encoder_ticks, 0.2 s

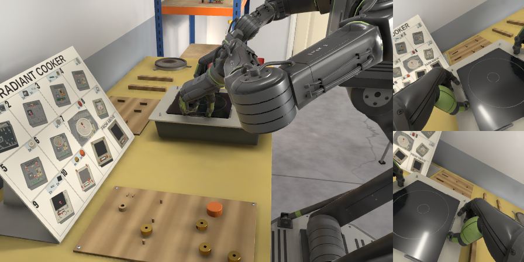R joints 67 53 -86 127 33 -66 88, 442 -122 80, 3 25 -97, 100 0 4, 31, tips 20 15 125, 15 79 126, 6 44 75, -10 40 67, -22 39 60. L joints 69 44 -88 125 33 -72 91, 443 81 80, 3 -22 -97, -100 1 -3, 31, tips 19 -15 125, 15 -79 126, 6 -43 74, -10 -40 66, -22 -39 60. Torso joints 352. Base. Camera 274 964 506, 17 -87 -47, -98 -19 0
2811,2653,1071,3493,2429,1299,3046,31,20,15,125,15,79,126,6,44,75,-10,40,67,-22,39,60,2834,2552,1050,3471,2419,1225,3083,31,19,-15,125,15,-79,126,6,-43,74,-10,-40,66,-22,-39,60,352,0,0,2048

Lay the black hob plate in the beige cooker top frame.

2810,2658,1072,3493,2430,1302,3046,31,21,14,125,15,79,126,6,44,75,-10,40,67,-21,39,60,2833,2555,1051,3472,2419,1226,3084,32,20,-15,125,15,-79,126,6,-44,75,-10,-40,66,-21,-39,60,352,0,0,2048
